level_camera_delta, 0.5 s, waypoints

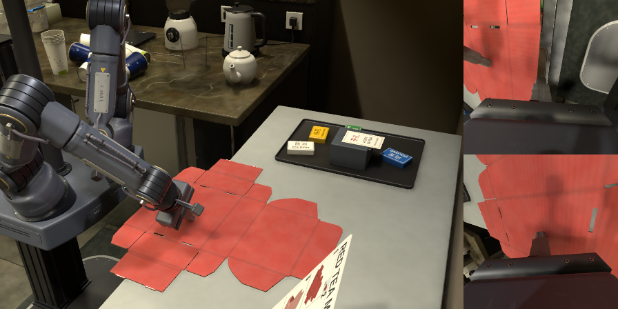R -133 780 991, 27 82 51, -36 58 -73, 0. L -270 796 1077, 44 87 -22, -77 50 39, 0. Base. Camera 796, -2 51 86, 100 3 0

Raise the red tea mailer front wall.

R498510502500499502501 L565442467499500499500 B500500500
